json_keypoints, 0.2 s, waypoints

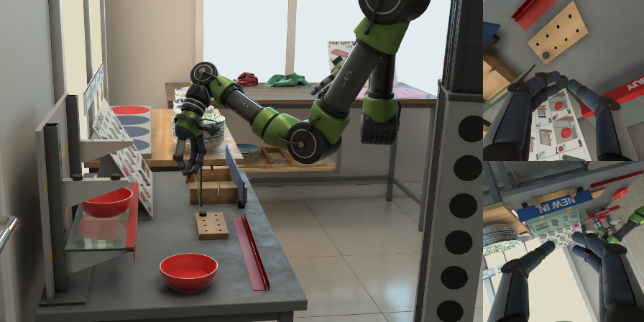R 275 -431 264, 64 55 -53, -46 83 31, 25, tips 0 -22 145, 12 21 146, -12 20 146. L 563 73 125, 2 -1 -100, 36 93 0, 11, tips 0 14 145, 12 -13 147, -12 -13 146. Base. Camera 130 1567 591, 19 -94 -28, -98 -20 2
{"right": {"points": [197.8, -497.5, 328.6, 284.9, -450.0, 257.6, 264.1, -412.4, 271.4], "thumb": [0.0, -21.5, 145.2], "index": [11.5, 21.0, 146.3], "middle": [-11.5, 20.3, 146.1]}, "left": {"points": [560.1, 74.0, 244.5, 568.4, 87.6, 124.6, 557.4, 59.0, 124.5], "thumb": [0.0, 14.5, 144.9], "index": [11.5, -13.3, 146.6], "middle": [-11.5, -13.2, 146.1]}, "base": [0.0, 0.0, 0.000]}

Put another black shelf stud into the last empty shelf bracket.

{"right": {"points": [197.9, -497.2, 328.9, 285.0, -449.6, 257.7, 263.9, -412.0, 271.5], "thumb": [0.0, -22.5, 144.3], "index": [11.5, 21.1, 146.2], "middle": [-11.5, 20.4, 146.0]}, "left": {"points": [644.4, 90.3, 326.5, 648.0, 99.6, 206.5, 641.1, 80.8, 206.5], "thumb": [0.0, 10.3, 143.6], "index": [11.5, -8.9, 145.3], "middle": [-11.5, -9.9, 144.9]}, "base": [-0.2, -0.2, 0.000]}
